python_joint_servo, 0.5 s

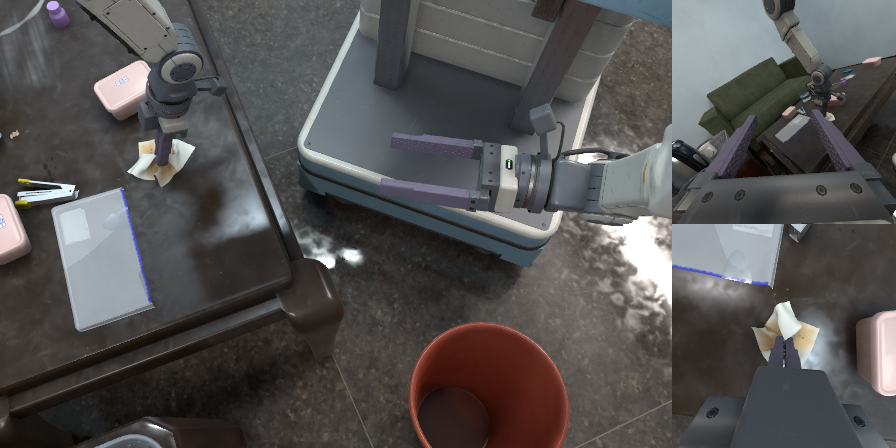R joints 43 91 107 0 -37 0, 538 -423 414, 24 -22 -95, -68 -73 0, 2. L joints 8 77 126 94 87 -47, 567 -18 709, 18 -98 -7, -91 -14 -40, 80. Torso joints 571. Camera 939 49 1380, -37 -14 -92, -37 93 1
right.servo_j([0.746, 1.580, 1.874, -0.001, -0.639, 0.003])
right.gripper.move(0.002)
left.servo_j([0.146, 1.350, 2.199, 1.632, 1.521, -0.817])
left.gripper.move(0.080)
torso.move(0.571)

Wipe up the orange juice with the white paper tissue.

right.servo_j([0.756, 1.576, 1.820, -0.001, -0.576, -0.004])
right.gripper.move(0.000)
left.servo_j([0.144, 1.350, 2.199, 1.633, 1.522, -0.816])
